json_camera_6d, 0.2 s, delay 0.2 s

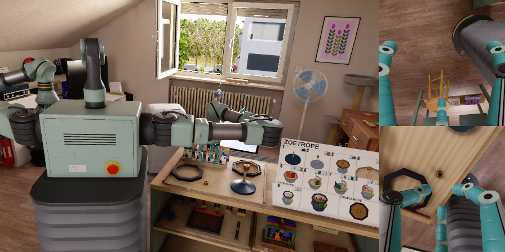R 94 153 1226, -6 94 35, -29 32 -90, 40, tips 0 -28 146, 24 14 147, -24 14 146. L -616 -15 1179, -6 94 34, 99 2 11, 142, tips 0 82 147, 71 -41 147, -71 -41 147. Base. Camera 1588, 6 -94 -34
{"right": {"position": [0.094, 0.153, 1.226], "rotation": [0.957, 0.153, -0.248, -0.285, 0.316, -0.905], "gripper": 0.040, "thumb": [0.000, -0.028, 0.146], "index": [0.024, 0.014, 0.147], "middle": [-0.024, 0.014, 0.146]}, "left": {"position": [-0.616, -0.015, 1.179], "rotation": [-0.096, -0.346, 0.933, 0.994, 0.020, 0.110], "gripper": 0.142, "thumb": [0.000, 0.082, 0.147], "index": [0.071, -0.041, 0.147], "middle": [-0.071, -0.041, 0.147]}, "base": [0.000, 0.000, 0.000]}

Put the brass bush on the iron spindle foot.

{"right": {"position": [0.088, 0.182, 1.241], "rotation": [0.956, 0.153, -0.249, -0.286, 0.316, -0.905], "gripper": 0.040, "thumb": [0.000, -0.027, 0.147], "index": [0.024, 0.014, 0.147], "middle": [-0.025, 0.014, 0.147]}, "left": {"position": [-0.616, -0.015, 1.179], "rotation": [-0.096, -0.346, 0.933, 0.994, 0.019, 0.110], "gripper": 0.142, "thumb": [0.000, 0.082, 0.147], "index": [0.071, -0.041, 0.147], "middle": [-0.071, -0.041, 0.147]}, "base": [0.000, 0.000, 0.000]}
